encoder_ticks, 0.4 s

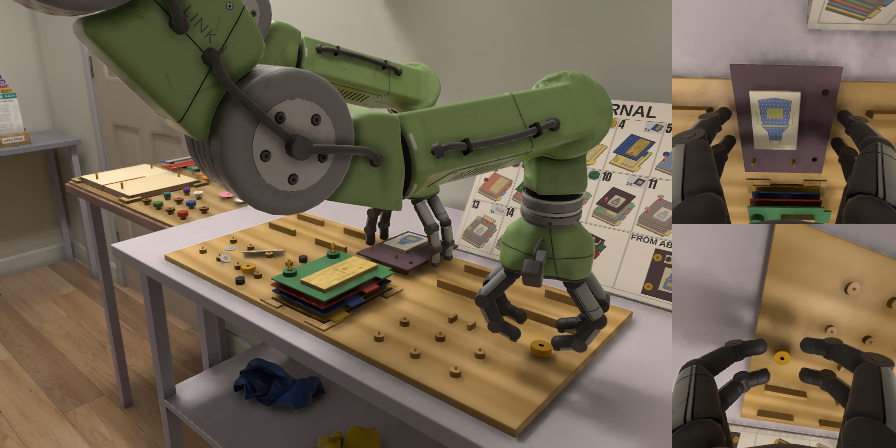R joints 14 -18 47 65 148 108 23, 458 -283 844, 8 3 -100, -31 95 0, 32, tips 18 -24 131, 18 24 131, -18 24 130, -18 -23 131. L joints -19 41 12 21 26 -88 135, 603 23 834, 0 1 -100, 1 -100 -1, 119, tips 18 68 147, 18 -67 147, -18 -67 147, -18 67 147. Torso joints 818. Base. Camera -100 -529 1183, 66 68 -33, 71 -70 -2
2212,1842,2578,2786,3732,3280,2310,32,18,-24,131,18,24,131,-18,24,130,-18,-23,131,1836,2514,2183,2292,2339,1042,3587,119,18,68,147,18,-67,147,-18,-67,147,-18,67,147,818,0,0,2048

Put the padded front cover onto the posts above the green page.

2212,1842,2578,2787,3732,3280,2310,32,18,-24,131,18,24,131,-18,23,130,-18,-23,131,1836,2531,2161,2284,2331,1061,3579,118,18,67,147,18,-67,147,-18,-67,147,-18,66,147,818,0,0,2048
